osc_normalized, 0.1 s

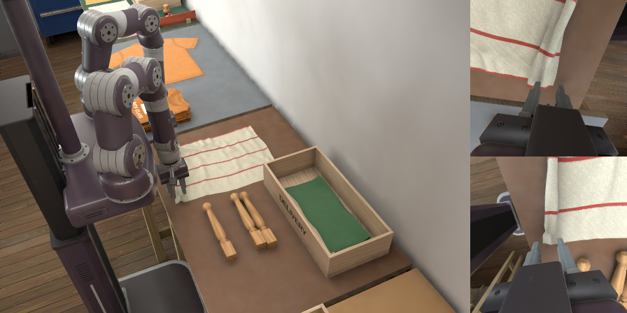R 206 5 846, 1 0 -100, 100 0 1, 35. L 243 286 842, 0 0 -100, -100 0 0, 33. Base. Camera 67 -1070 1923, 24 71 -66, 93 -37 -6

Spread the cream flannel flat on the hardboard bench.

[0.022, -0.006, 0.075, 0.000, 0.000, 0.000, 0.27, 0.012, 0.004, 0.080, 0.000, 0.000, 0.000, 0.27, 0.000, 0.000, 0.000]
